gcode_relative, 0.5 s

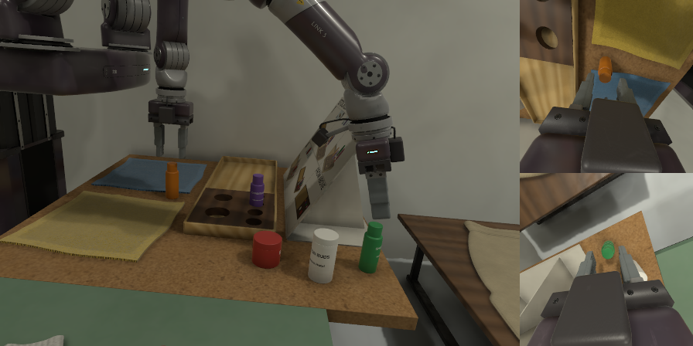R 671 -237 908, 27 -7 -96, -26 -97 0, 44. L 232 11 902, -1 1 -100, -100 0 1, 44. Base. Camera 471 -805 1134, -2 95 -31, 100 5 8

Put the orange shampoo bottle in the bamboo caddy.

T2 G91 G1 X2.1 Y-0.1 Z-28.8
